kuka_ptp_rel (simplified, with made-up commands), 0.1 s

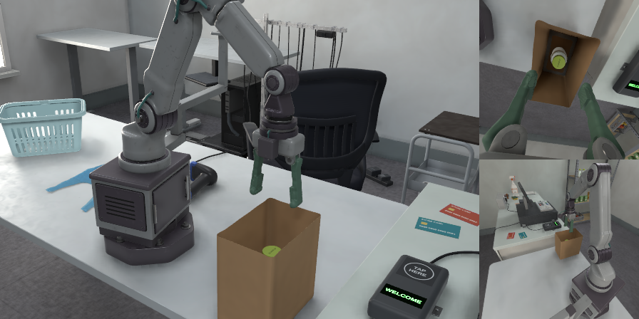R joints 18 21 107 0 52 -95, 370 -122 271, 0 0 -100, 97 -23 0, 73. Camera 618 -921 699, -34 85 -40, 92 38 1

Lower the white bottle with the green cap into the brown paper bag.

PTP_REL {A1 0.12, A2 -0.68, A3 -1.11, A4 0.00, A5 1.79, A6 -0.13}
GRIP(99.7)
